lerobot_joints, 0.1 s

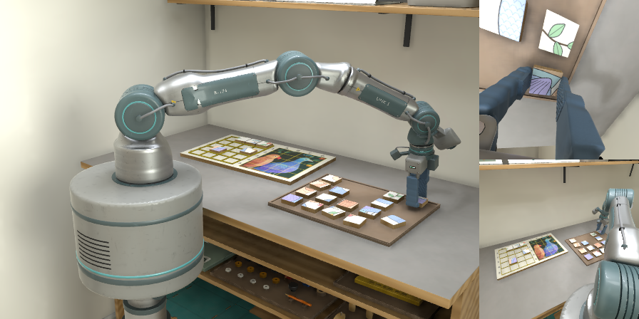R joints 50 71 44 10 56 40, 566 -585 36, 20 -2 -98, 98 -8 21, 46. Torso joints 211. Base. Camera -933 -968 652, 78 53 -33, 56 -83 0
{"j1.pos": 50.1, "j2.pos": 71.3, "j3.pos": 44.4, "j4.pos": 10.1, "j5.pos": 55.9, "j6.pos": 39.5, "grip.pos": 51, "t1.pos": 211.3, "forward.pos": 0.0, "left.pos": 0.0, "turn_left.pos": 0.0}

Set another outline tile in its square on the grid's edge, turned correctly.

{"j1.pos": 49.4, "j2.pos": 67.6, "j3.pos": 49.3, "j4.pos": 10.4, "j5.pos": 55.0, "j6.pos": 38.2, "grip.pos": 44, "t1.pos": 211.4, "forward.pos": 0.2, "left.pos": 0.1, "turn_left.pos": 0.0}
